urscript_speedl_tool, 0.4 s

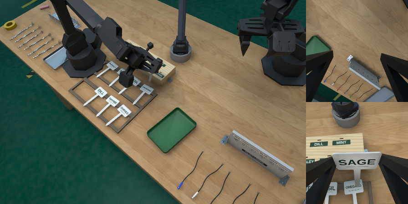R -43 619 583, 42 78 47, 74 1 -67, 54. L 263 474 459, -3 100 2, 99 3 -10, 66. Camera 770, -7 84 54, 100 8 0

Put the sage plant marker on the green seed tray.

speedl(in_tool([-0.091, 0.145, -0.009, 0.02, -0.71, 0.06]), a=5) # right
rq_move(59) # right
speedl(in_tool([0.000, 0.001, 0.000, 0.00, 0.00, 0.00]), a=5) # left
rq_move(0) # left
